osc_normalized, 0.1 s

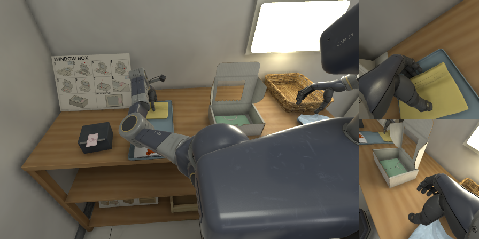R 441 -274 941, -13 32 -94, 81 57 8, 60, tips 15 9 125, 21 84 125, 5 84 126, -13 85 122, -28 87 109. L 676 400 824, -12 -14 -98, -99 -1 12, 70, tips 14 9 123, 22 -80 127, 4 -71 125, -12 -75 121, -34 -101 104. Base. Camera -138 299 1400, 76 -3 -65, -6 -100 -2

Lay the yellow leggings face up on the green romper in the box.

[0.000, 0.000, 0.000, 0.000, 0.000, 0.000, -0.25, 0.000, 0.000, 0.000, 0.000, 0.000, 0.000, 0.000, 0.000, 0.000, 0.000, 0.000, 0.000, 0.000, 0.000, 0.000, 0.000, 0.000, 0.000, 0.000, 0.000, 0.000, 0.14, -0.004, -0.012, -0.002, -0.003, 0.018, -0.004, 0.000, 0.000, 0.000, 0.000, 0.000, 0.000, 0.008, 0.026, 0.009, 0.000, 0.000, 0.000]
